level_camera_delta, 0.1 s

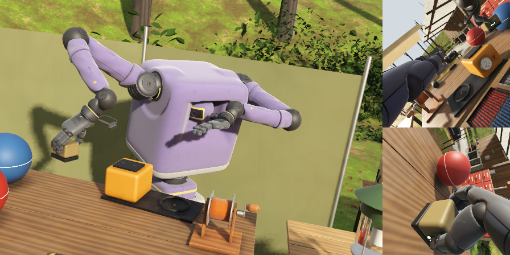R -357 467 1288, -36 90 24, -57 -1 -82, 53, tips 16 8 106, 26 76 107, 7 77 107. L 106 450 1434, -25 89 -38, 49 46 74, 26, tips 52 -88 63, 26 -130 84, 7 -130 84. Camera 617, 3 27 96, 99 -12 0

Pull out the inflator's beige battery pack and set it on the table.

R487544500500505500485t503543487i500468491m500481497 L545483517500500500499t499500501i500500500m500500499
